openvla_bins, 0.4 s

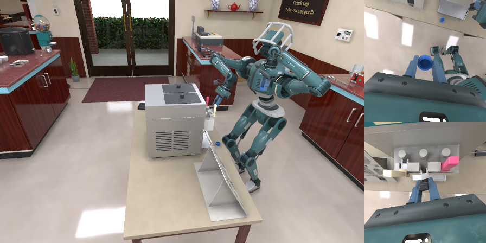R 231 -119 1455, -47 83 30, -36 -49 79, 17. L 476 -200 1226, -9 85 52, -15 -52 84, 34. Base. Camera 944, 3 -85 -52

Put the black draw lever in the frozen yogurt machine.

122 131 123 127 148 140 0 128 128 128 128 128 128 1 128 128 128
